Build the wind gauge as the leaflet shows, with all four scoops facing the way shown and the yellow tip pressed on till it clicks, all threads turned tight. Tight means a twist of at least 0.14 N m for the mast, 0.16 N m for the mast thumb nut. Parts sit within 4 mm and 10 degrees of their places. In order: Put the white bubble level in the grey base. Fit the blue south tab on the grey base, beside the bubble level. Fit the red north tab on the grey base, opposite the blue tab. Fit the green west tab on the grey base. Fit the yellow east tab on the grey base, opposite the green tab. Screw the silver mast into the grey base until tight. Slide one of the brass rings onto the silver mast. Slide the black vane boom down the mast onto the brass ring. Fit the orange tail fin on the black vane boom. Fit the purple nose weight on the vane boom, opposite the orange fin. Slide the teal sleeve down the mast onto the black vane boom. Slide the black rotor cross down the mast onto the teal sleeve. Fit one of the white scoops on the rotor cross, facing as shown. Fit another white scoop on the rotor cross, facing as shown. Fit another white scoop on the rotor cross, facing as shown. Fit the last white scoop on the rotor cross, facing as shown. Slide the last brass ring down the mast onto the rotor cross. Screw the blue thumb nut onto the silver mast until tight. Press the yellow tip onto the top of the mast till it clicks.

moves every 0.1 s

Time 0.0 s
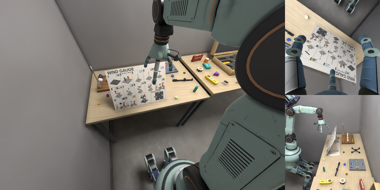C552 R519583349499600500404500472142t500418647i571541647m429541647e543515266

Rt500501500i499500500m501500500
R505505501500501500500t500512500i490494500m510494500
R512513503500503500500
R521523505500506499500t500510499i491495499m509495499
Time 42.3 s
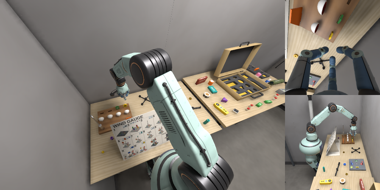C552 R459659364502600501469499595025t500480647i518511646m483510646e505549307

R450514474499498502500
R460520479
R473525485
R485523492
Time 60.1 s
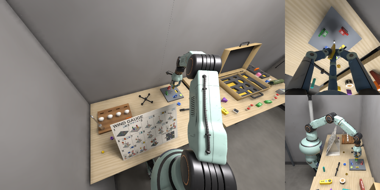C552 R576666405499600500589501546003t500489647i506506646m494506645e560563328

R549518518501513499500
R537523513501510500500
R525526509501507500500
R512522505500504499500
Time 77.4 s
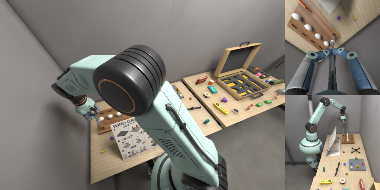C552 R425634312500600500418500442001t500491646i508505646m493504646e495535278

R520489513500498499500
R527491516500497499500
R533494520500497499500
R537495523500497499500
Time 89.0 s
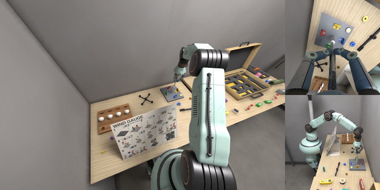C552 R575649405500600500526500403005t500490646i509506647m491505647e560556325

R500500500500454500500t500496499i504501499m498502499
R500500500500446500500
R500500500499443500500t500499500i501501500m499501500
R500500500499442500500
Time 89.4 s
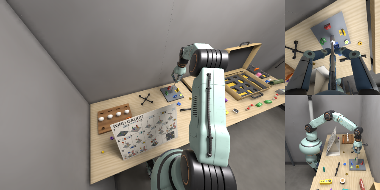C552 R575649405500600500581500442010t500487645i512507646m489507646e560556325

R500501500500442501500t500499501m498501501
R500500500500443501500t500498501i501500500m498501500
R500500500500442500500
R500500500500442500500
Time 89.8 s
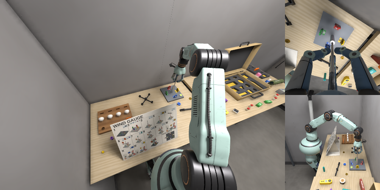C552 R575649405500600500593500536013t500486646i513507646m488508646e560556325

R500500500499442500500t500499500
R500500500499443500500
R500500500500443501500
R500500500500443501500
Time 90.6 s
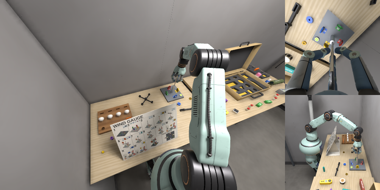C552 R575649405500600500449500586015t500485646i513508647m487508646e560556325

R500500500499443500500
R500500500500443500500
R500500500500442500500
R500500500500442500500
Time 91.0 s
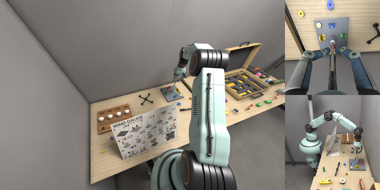C552 R575649405500600500401500517015t500485646i513508647m487508646e560556325

R500500500500443500500
R500500500500442500500
R500500500499443500500
R500500500499444500500
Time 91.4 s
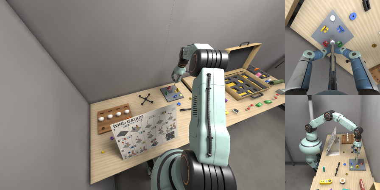C552 R575649405500600500417500444015t500485646i513508647m487508646e560556325

R500500500500451501500
R500500500500461501500
R500500500500478500500
R500500500
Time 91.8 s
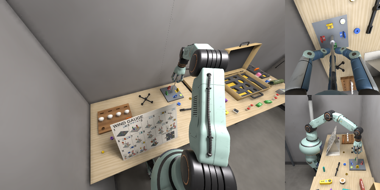C552 R575649405500600500461500408015t500485646i513508647m487508646e560557325

R500500500500499500500
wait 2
Rt500504501i495497500m503497501
hold
Rt500505500i495497499m504497500
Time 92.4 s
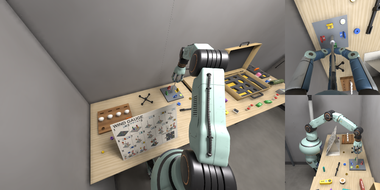C552 R575649405500600500462500408011t500487647i511507647m488507647e560557325

Rt500506499i495496499m506497499
Ri499499499
Rt500505498i492495496m507496496
Rt500513492i481489487m518490487
Rt500517489i477486483m522487483
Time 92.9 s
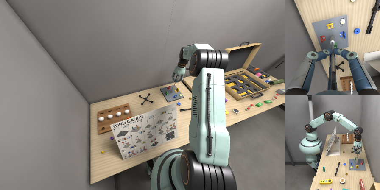C552 R575649405500600500461500408003t500491647i509505647m492504647e560557325

hold
R500499500i478487484m521489485
Rt500515491
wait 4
R500498500
hold
hold
R500498500501517500500m521490485
R500498499501535500500
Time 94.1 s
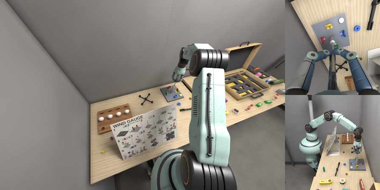C552 R575649405500600500446500416002t500492646i509505647m493505646e560556325

R500498499500547500500
R500498500500554500500t500516490i476488482m521488484
R500498499500557499500t500519488i473487479m523485481
R500498499500558499500t500521486i470487476m525483478
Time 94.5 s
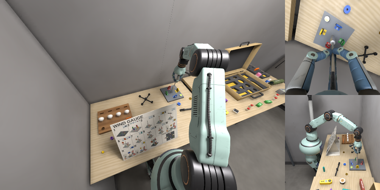C552 R575649404500600500402500482002t500492646i509503646m494506646e560556324

R500498499500558500500t500522485i469487475m526482477
R500498499500558500500
R500498500500558500500m525482477
R499498500500559500500
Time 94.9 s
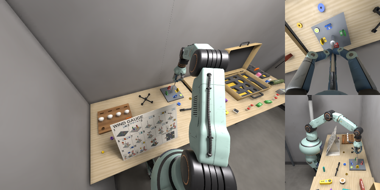C552 R575649405500600500423500564002t500492646i509503646m494506646e560556325

R499498500501559500500
R499498500501558499500
R499498500500558500500t501521486i468488475m525481478
R500498500500558500500
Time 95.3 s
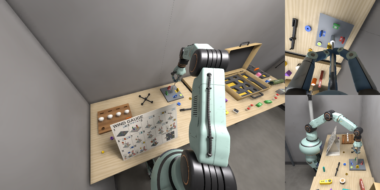C552 R575649404500600500490500599001t500492646i509503646m493506646e560556325

R500498500500558500500
R500498500501559500500
R500498500501558499500
R500498501500558499500
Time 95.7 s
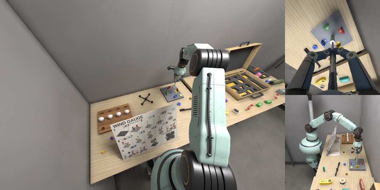C552 R575649404500600500570500572002t500492646i509503646m493505646e560556325

R500498501500558500500t501521486i468489475m524480477
R500498500501558500500
R500498500501558500500
R500498500500558500500
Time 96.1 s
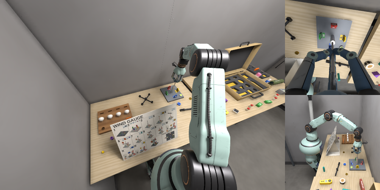C552 R575649404500600500598500481001t500492646i508504646m493505646e560556325

R501498500500558500500
R500498500500558499500
R500498500500558499500
R500498500500557500500
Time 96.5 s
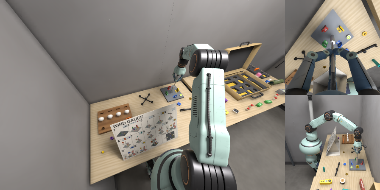C552 R575649405500600500548500412001t500492646i508504646m492504646e560557325

R500498499501550500500
R500498499501539499500
R500498500500523500500t501521486i468489475
Rt501522486
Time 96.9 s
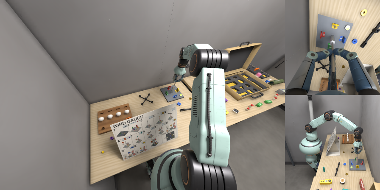C552 R575649405500600500502500400002t500492646i507506646m492503646e560556325

R500498499500501500500t501519487i471490478m523483480
R500498499t501515492i478491485m520488486
R499498499500499500500t501511494i486491490m516493490
R499498499500497500500t500503498i505498503m502502500
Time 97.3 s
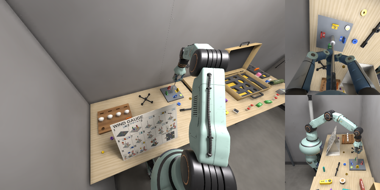C552 R575649405500600500503500400005t500492646i491509639m492494643e560556325

R499498499500492500500t500493500i517505507m492508503
R499499499499478500500t500494500i520500506
R500500499499465500500i516499505
R501501500500454500500m500507501
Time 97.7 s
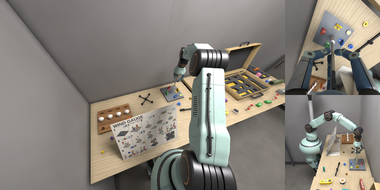C552 R575649405500600500533500406012t500486646i509510646m485501646e560556325

R500500500500446500500i504499501
R500500499500443500500t500499500i502499500m501504500
R500500500499442501500t500499501i502499500m500502500
R500500500499442501500
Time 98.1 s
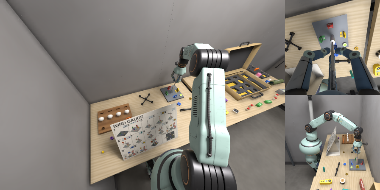C552 R575649405500600500596500472015t500485646i513508646m486507646e560556325

R500500500500442500500m500501500
R500500500500443500500
R500500500500443500500
R500500500500443501500
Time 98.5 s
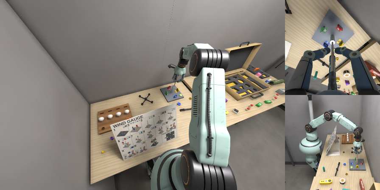C552 R575649404500600500584500555015t500485647i513508646m486507646e560556325

R500499500499443501500
R500500500499442500500
R500500500500443500500
R500500500500442500500
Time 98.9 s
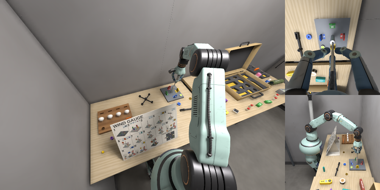C552 R575649404500600500522500597015t500485647i513508646m486507646e560556325

R500500500500443500500
R500500500500443500500
R500500500500442500500
R500500500499442500500
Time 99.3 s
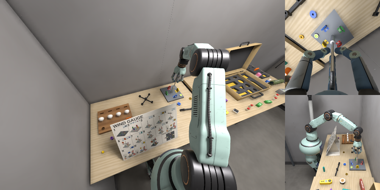C552 R575649404500600500432500573015t500485647i513508646m486507646e560556324

R500500501499443500500
R500500501500442500500
R500500500500442500500
R500500499499443500500
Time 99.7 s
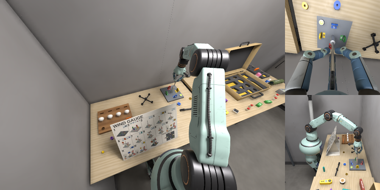C552 R575649405500600500400500495015t500485647i513508646m486507646e560556325

R500500500499443500500
R500500500500442501500
R500500500500444501500
R500500500500451500500
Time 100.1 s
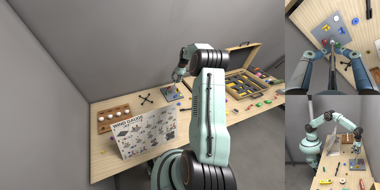C552 R575649405500600500438500422015t500485647i513508646m486507646e561556325

R500500500500461500500
R500500500500478500500
R500500500500492500500
hold
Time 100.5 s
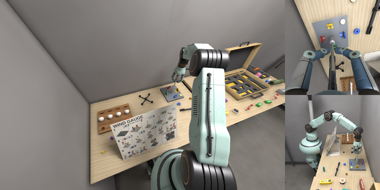C552 R575649405500600500462500407015t500485647i513508646m486507646e560556325

hold
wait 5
Rt500506500i496497500m504498500
hold
Rt500506500i496497500m504498500
